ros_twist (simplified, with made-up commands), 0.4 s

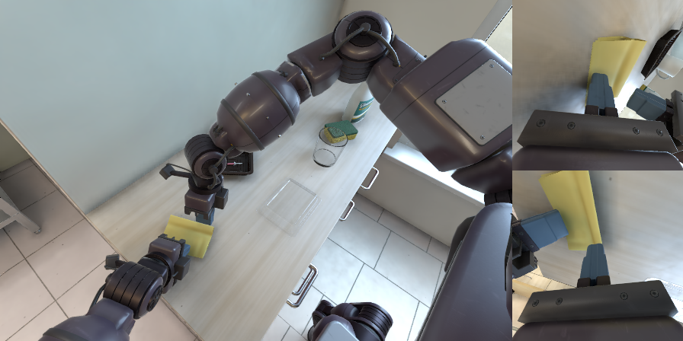R 610 78 914, -12 20 -97, 49 -84 -24, 0. L 604 157 873, 35 -62 -70, 36 -61 71, 0. Camera 353 229 1441, 41 -50 -76, -71 -70 8

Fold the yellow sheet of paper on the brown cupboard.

right_twist: {linear: {x: -0.001, y: 0.006, z: -0.025}, angular: {x: -0.41, y: -0.25, z: 0.00}}
right_gripper: {position: 0.000}
left_twist: {linear: {x: 0.000, y: 0.000, z: 0.000}, angular: {x: 0.00, y: 0.00, z: 0.00}}
left_gripper: {position: 0.000}
